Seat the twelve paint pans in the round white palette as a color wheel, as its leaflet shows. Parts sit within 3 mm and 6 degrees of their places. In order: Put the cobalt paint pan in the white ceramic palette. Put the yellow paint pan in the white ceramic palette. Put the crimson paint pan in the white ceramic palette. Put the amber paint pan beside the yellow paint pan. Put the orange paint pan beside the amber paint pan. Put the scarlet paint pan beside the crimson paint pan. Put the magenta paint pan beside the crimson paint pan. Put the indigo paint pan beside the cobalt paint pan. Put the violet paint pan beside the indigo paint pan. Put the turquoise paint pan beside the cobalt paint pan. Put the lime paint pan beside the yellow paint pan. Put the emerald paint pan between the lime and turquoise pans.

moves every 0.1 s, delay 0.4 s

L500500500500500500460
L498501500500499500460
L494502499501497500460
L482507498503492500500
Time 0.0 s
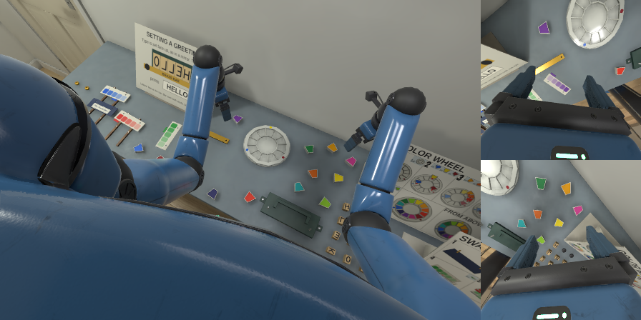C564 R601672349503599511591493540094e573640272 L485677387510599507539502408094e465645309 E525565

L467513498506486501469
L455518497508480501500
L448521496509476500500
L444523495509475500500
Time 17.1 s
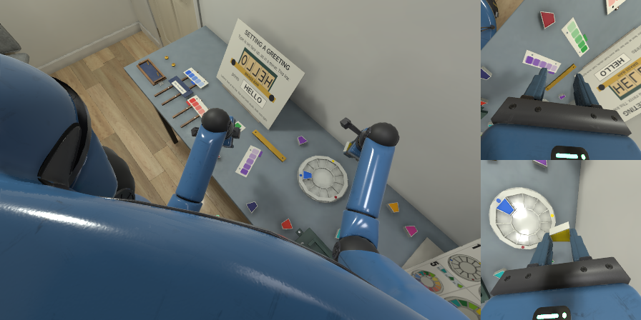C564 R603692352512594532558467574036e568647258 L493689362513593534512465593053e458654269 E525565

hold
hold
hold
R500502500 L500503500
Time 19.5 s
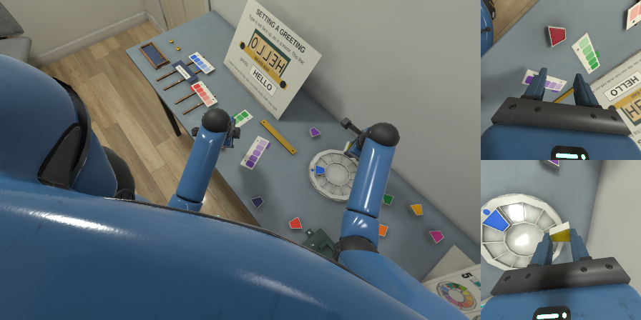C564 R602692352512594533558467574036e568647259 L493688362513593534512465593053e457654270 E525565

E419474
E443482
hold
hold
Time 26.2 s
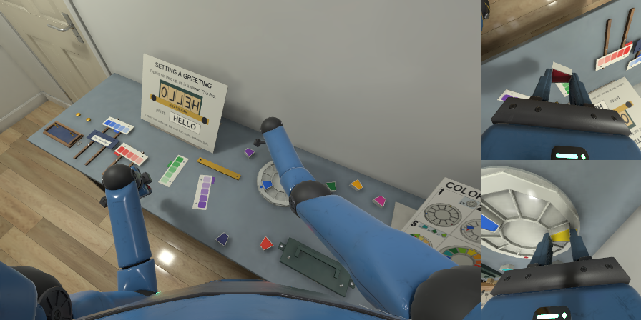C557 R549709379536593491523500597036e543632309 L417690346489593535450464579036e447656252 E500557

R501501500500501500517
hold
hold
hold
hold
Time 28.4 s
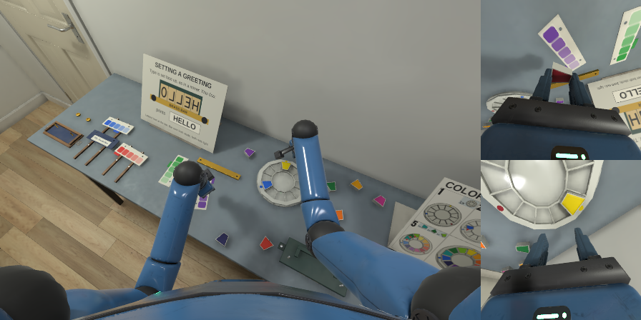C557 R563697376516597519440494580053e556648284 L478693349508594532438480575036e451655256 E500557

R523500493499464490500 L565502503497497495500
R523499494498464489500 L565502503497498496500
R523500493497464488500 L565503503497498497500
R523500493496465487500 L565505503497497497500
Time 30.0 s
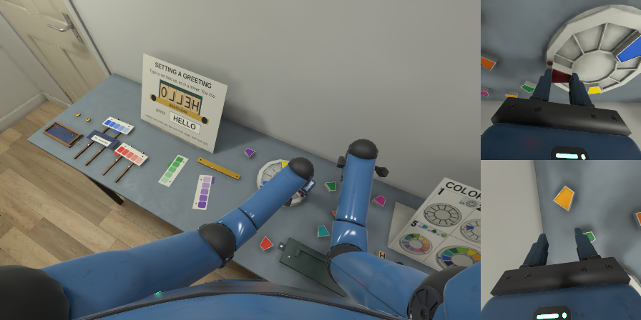C557 R605697364523594523484527405053e565651275 L557703352522595523427500569036e487639284 E500557

R515511495493478492500
R509508497496488495500
R503504499498495498500
R501501499499498499500
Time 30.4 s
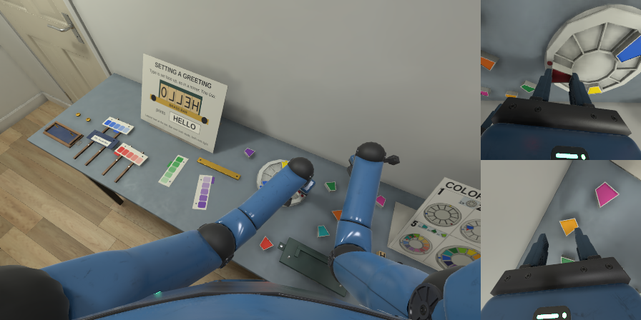C557 R615699361530593520536508407053e567651275 L557703352522595523427500569036e486639284 E500557

hold
hold
hold
R499501500 L500503500
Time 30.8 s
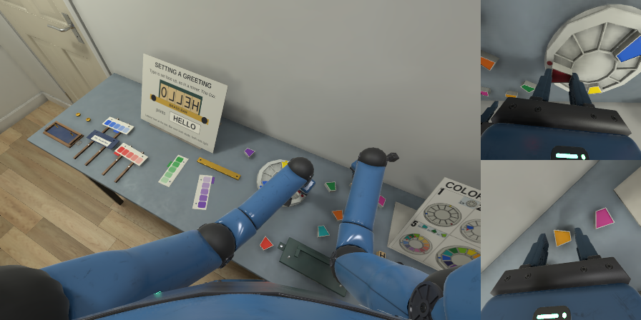C557 R619702359533592520552500415053e567651275 L557703352522595523427500569036e486639284 E500557

R499504500500501500500 L499506500
R499510499 L499508500
R499514499500501500500 L499509499
R499515499 L500508500
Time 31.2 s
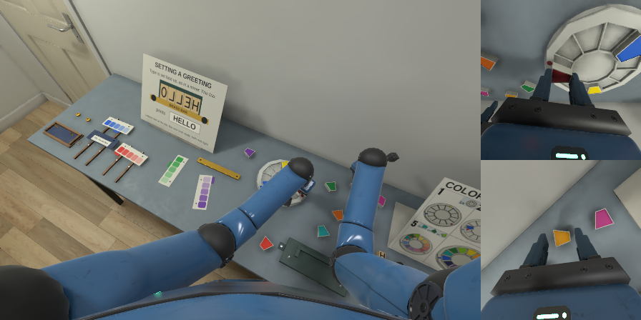C557 R619702359533592520552500415053e567651275 L557704352521595523427500569036e487639284 E500557

R500514500500501500473 L501506500
R500510499 L500504500
R500505500 L499503499
L499502499
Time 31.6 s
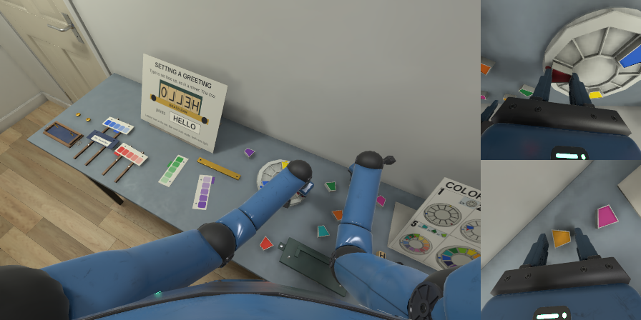C557 R619708359533592519551500414053e567651274 L557707352522595523427500569036e487638285 E500557

R500500500
L500501500
hold
hold
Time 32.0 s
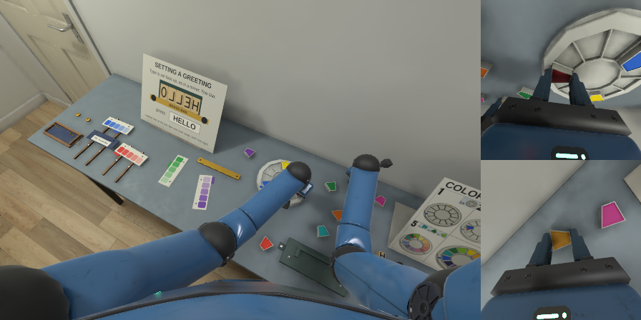C557 R619711359533592519550500414036e567651275 L557709352522595523427500569036e487638285 E500557

R500500500 L500500500500500500517
hold
hold
hold
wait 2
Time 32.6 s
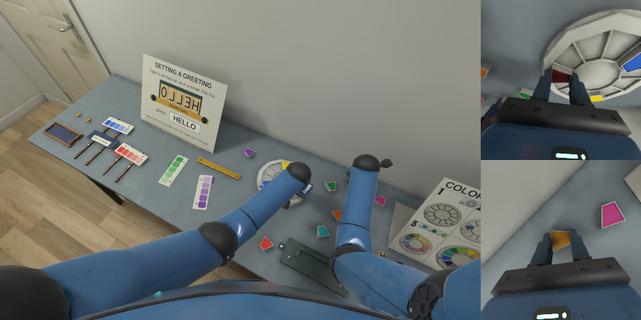C557 R619711359533592519550500414036e567651275 L557709352521595523427500569044e487638285 E500557

R500498500 L500498500
R500494500 L500495500
R499484500500500501500 L499485500
R496473500501502501500 L497472499500499500500
R487469503502507504500 L487465499500497500500
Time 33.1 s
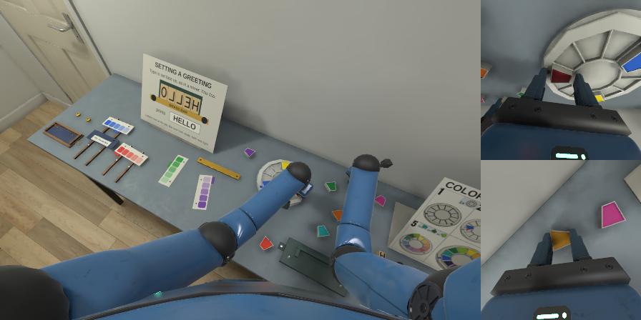C557 R619711359533592519550500414036e567651275 L557709352522595523427500569053e487638285 E500557

R472475507504514509500 L473465499500495499500
R457484513507522513500 L460473498500492499500
R444493518510528516500 L448485498499489499500
R439498519509532516500 L442494497499487498500
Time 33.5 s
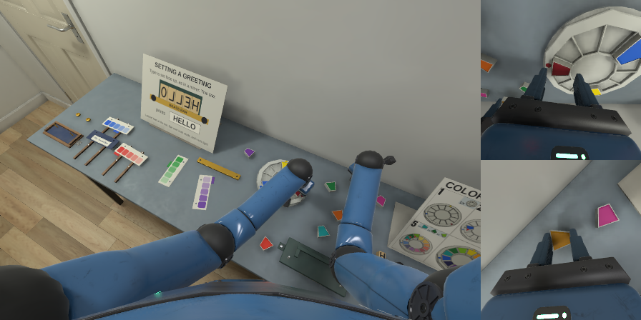C557 R616701360531593519546503411036e566651275 L554698352521595523426500567053e484640283 E500557

R438500518505534513500 L440498497500487498500
R438502517500535509500 L439500497500487498500
R439504515493537505500 L439501497500487499500
R449506512488533500500 L446501497500488500500
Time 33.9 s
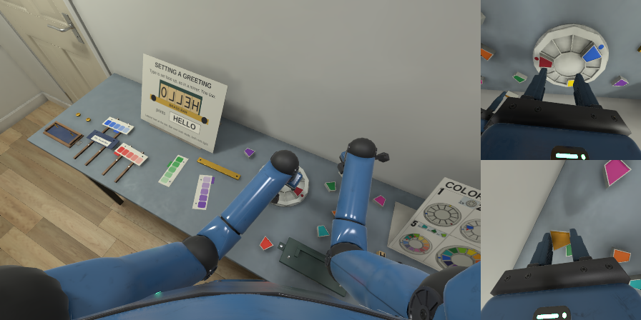C557 R597697365520596521512519403036e563651277 L537690351520595525418502557053e471648275 E500557

R464508508487524496500 L457501499500490500500
R474509504486518494500 L464501499500491500500
R477507503486516494500 L465501498500492500500
R482505502489512494500 L456500498500491501500
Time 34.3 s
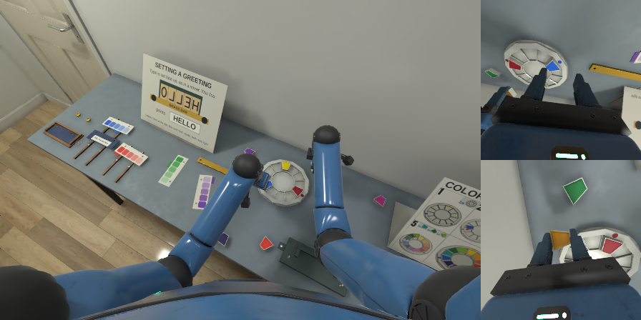C557 R570698373519598506458514410036e556645292 L511690349518594529409505540053e458653265 E500557

R489504500493508496500 L445500497500488502500
R494502499496504498500 L440500496500486502500
L440500496500486502500
L440500497501487502500
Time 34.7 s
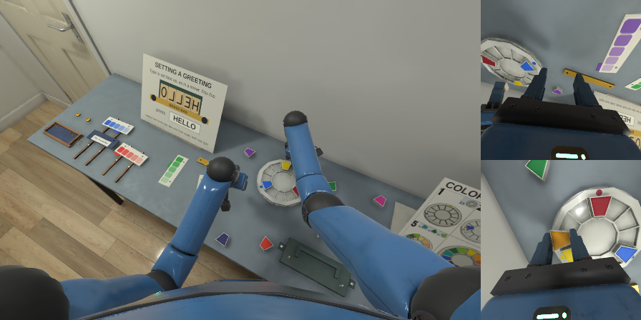C557 R558702374527594478434501425036e549632309 L490690348513594532404505526053e452655259 E500557

R501500500 L440500497501487502500
L445500497501488501500
L453500498502489501500
L468500498502492501500
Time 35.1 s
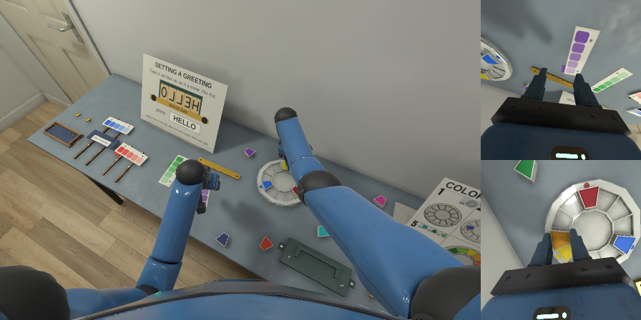C557 R556703374528592473431500427036e549628313 L468690347506594533400503508053e449656251 E500557

L483500499
hold
L499499501500499500500
hold
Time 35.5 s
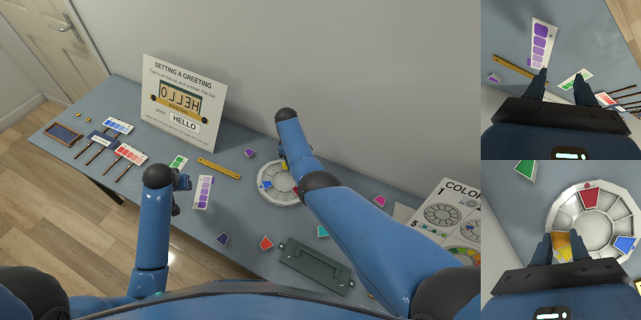C557 R556703374528592473431500427036e549628313 L445690346499593536400503491053e448656247 E500557

L500500500
hold
R500502500
R501505499
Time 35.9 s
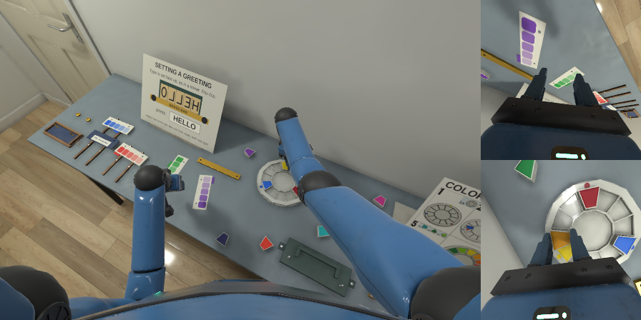C557 R556703374528592473431500427036e548628313 L442690346498593536401503489053e448656248 E500557

R501507499500501500500
R500509500
R500508500
R500506499
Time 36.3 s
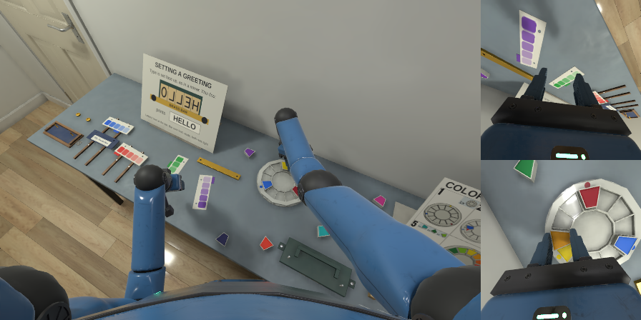C557 R557704374528592473431500427036e549628314 L443690346498593536401503489053e448656248 E500557

R500504500
R499503501
hold
R500501500
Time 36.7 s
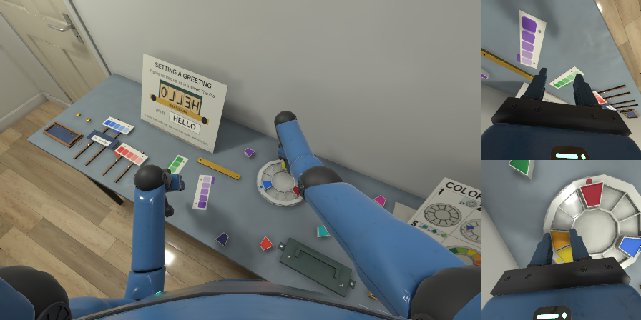C557 R557708374528592473431500428036e548626315 L443690346498593536401502489053e448656247 E500557

hold
hold
R500501500500500500517
hold
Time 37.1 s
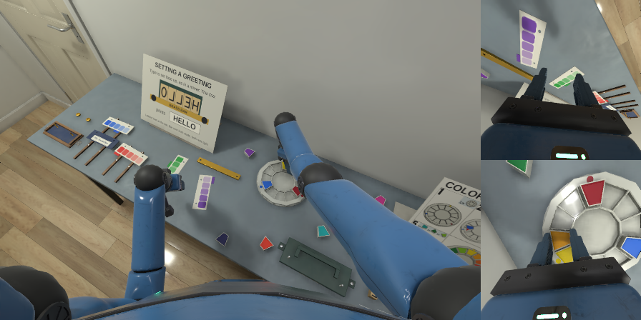C557 R556709374528592473431500428036e548624316 L443690346498593536401502489053e448656248 E500557

hold
hold
hold
hold
R501498499
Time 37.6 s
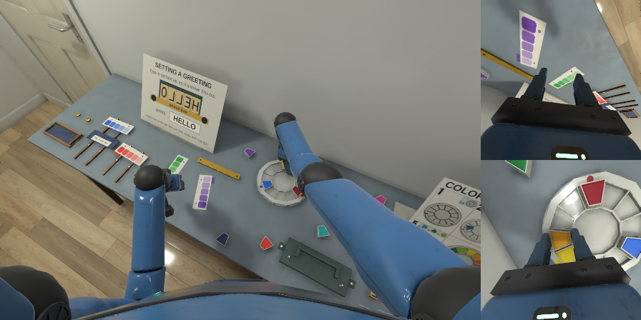C557 R556709374528592473431500428053e548624317 L443690346498593536401502489053e448656248 E500557

R501494499
R501486499501499500500
R501476499502498501500
R503475495505497503500
R508484491509494504500
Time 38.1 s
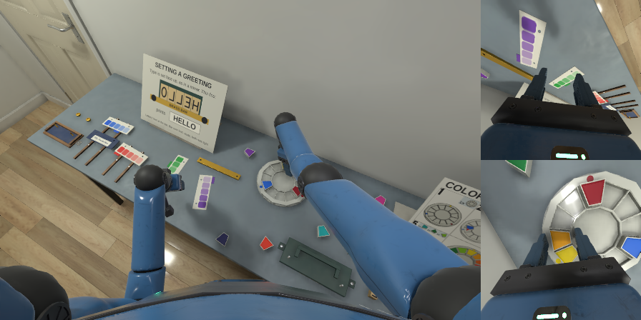C557 R557708374528592473431500428053e548626315 L443690346498593536401502489053e448656247 E500557

R511492487511491505500
R511495486512490506500
R516497480514487506500
R522499473516482506500
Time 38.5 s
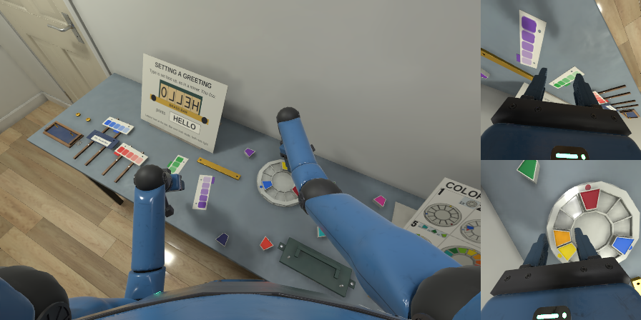C557 R559699372525595483435504424053e551637303 L443690346498593536401503489053e448656247 E500557

R527500466515479504500
R531499459509477499500
R534500454502476494500
R536503451493476489500
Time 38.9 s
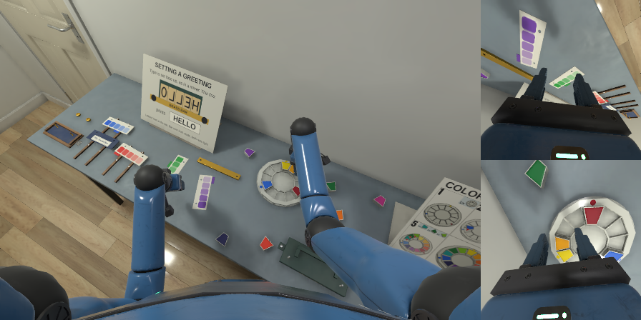C557 R564697365518598504448513416053e556650279 L443690346498593536401503489053e448656247 E500557

R537506451486478485500
R534510456484481484500
R528512464486485486500
R518509477491491490500
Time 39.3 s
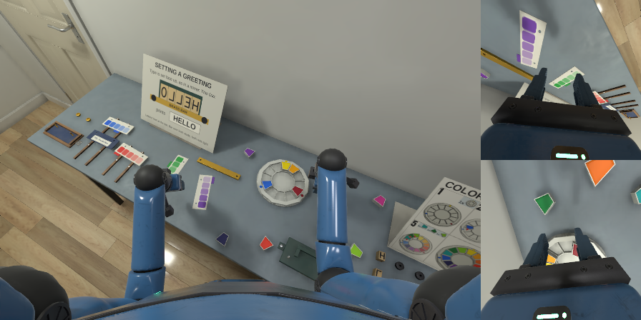C557 R578697347517597519481522404053e557655257 L442690346498593536401503489053e448656248 E500557

R509506488495496495500
R503503495498498498500
hold
hold
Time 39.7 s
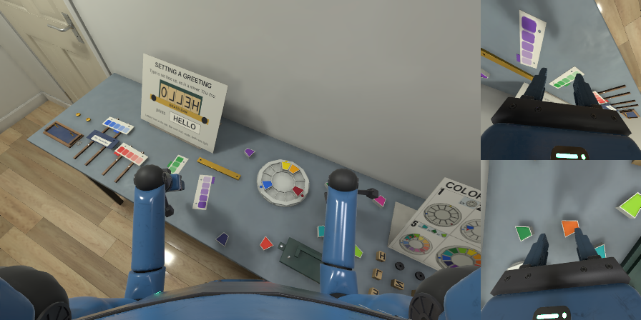C557 R592702329534594506510502401053e556656248 L443690346498593536401503489053e448656248 E500557

R500502500
R501504500
R501509499
R501513499500499500500
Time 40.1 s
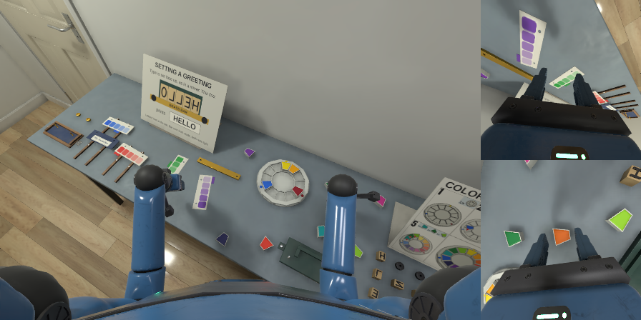C557 R593702328536593505512500401053e555656247 L443690346498593536401502489053e448656247 E500557

R501516499
R500515500500500499473
R500511500
R500506500500500500500
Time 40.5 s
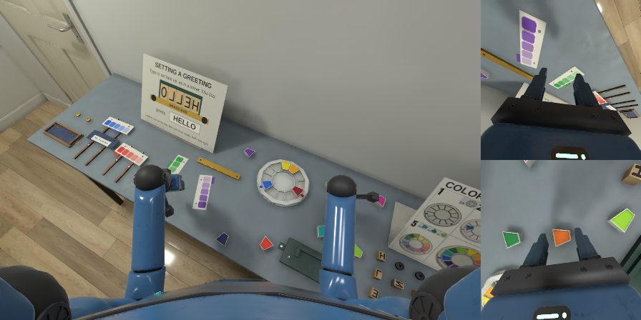C557 R593705327536593505512500401053e555656247 L443690346498593536401502489053e448656248 E500557

hold
hold
hold
hold
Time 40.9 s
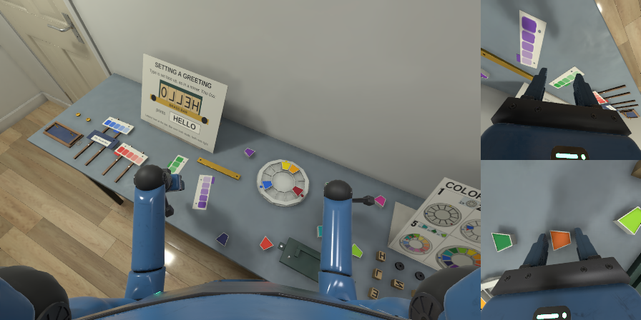C557 R593711327537593504513500401041e555656247 L443690346498593536401502489053e448656247 E500557

hold
R500496500
R500490500
R499478501501501501500
R497470503502503503500
R491472511506509507500
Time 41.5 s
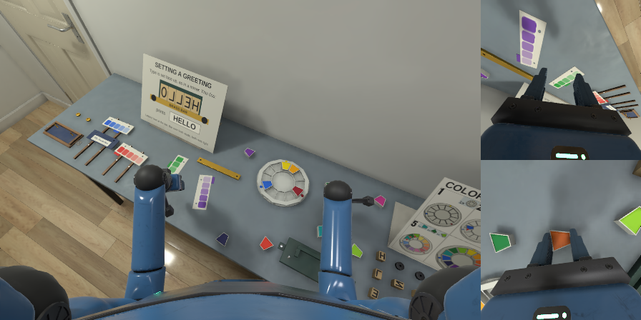C557 R593711327536593504513500401036e555656247 L443690346498593536401502489053e448656248 E500557

R484479521511516511500
R478489529515522514500
R474497534515527515500
R474499535509531512500
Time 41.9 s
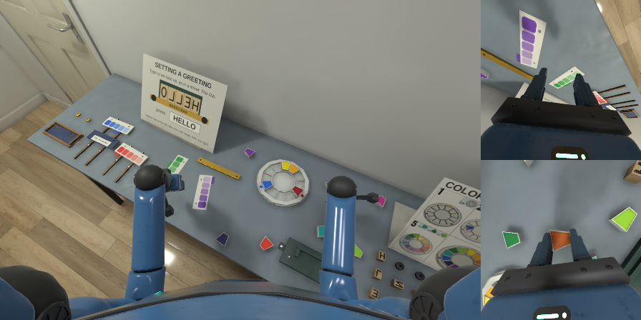C557 R592701329533594506509503400036e556656248 L443690346498593536401502489053e448656248 E500557

R475500533502532508500
R475500532498532506500
R474500532497532507500
R474502531496533507500
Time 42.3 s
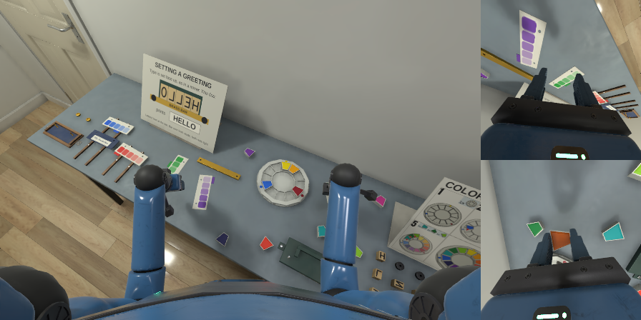C557 R581697344518597516464521409036e557655257 L443690346498593536401502489053e448656248 E500557

R476505529494532506500
R481506522489525502500
R487507513485518499500
R490508509483514498500
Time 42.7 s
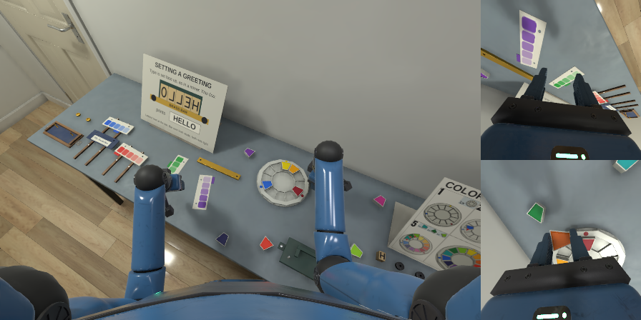C557 R569698358513599503423512437036e557651277 L443690346498593536401502489053e448656247 E500557

R492507507484512498500
R494505505488509498500
R496503503492505498500
R498501501
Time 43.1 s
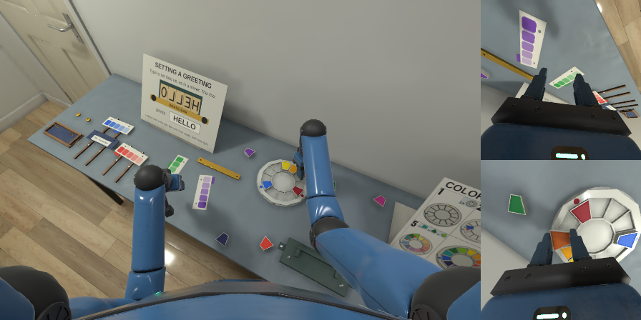C557 R563701364511598482408503461036e556641298 L443690346498593536401502489053e448656247 E500557

hold
hold
hold
R500503499
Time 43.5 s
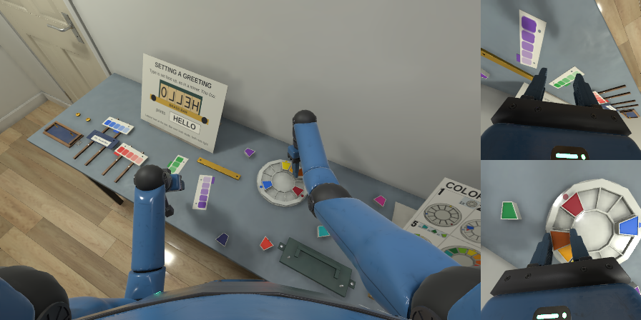C557 R561703367511593464404500471036e555632309 L443690346498593536401502489053e448656247 E500557

R500506499
R500508500
R500508500
R500507499
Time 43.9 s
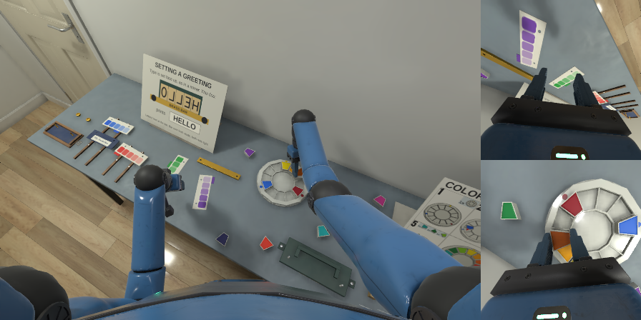C557 R561704367511593465404500471036e555632309 L443690346498593536401502489053e448656248 E500557

R501506499
R500504501
R500504501500501500500
R500502500
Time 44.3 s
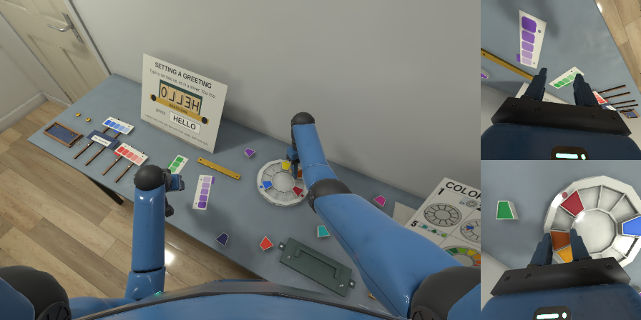C557 R561707366511593465404500471036e555632310 L443690346498593536401502489053e448656247 E500557

R500501499
R500501499
hold
hold
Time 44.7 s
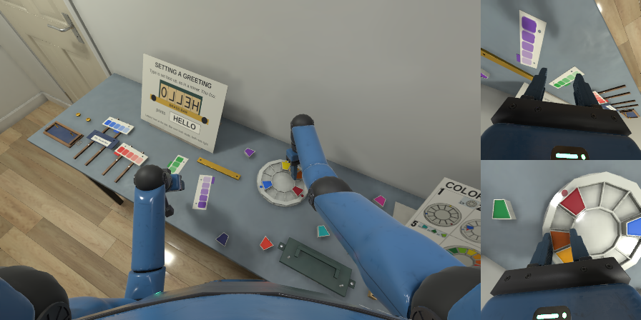C557 R561709367510593465404500472036e555631311 L443690346498593536401502489053e448656247 E500557

R500501499500500500517
hold
hold
hold
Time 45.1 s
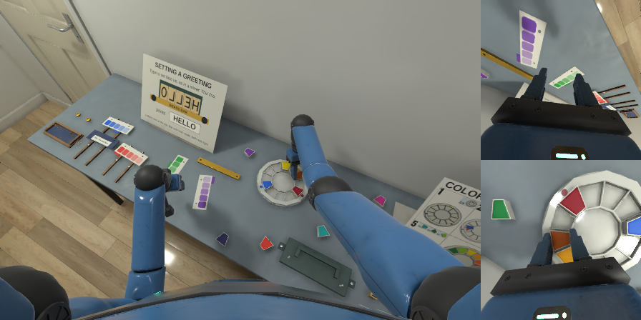C557 R561709367510593465404500472036e555631311 L443690346498593536401502489053e448656248 E500557

hold
hold
R500500500
R500496500
R500490499
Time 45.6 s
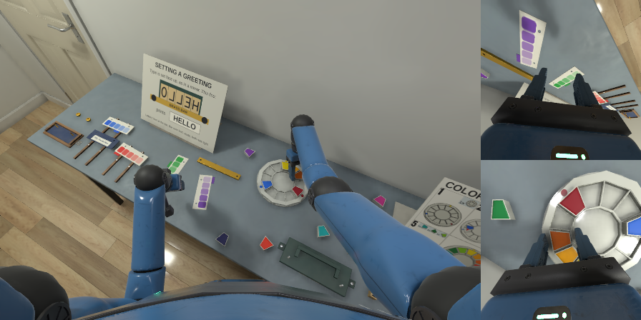C557 R561709367510593465404500472053e555631311 L443690346498593536401503489053e448656248 E500557

R499480499502499501500
R497473497505499502500
R494480491510498503500
R491490487515497504500
R490494485517497504500
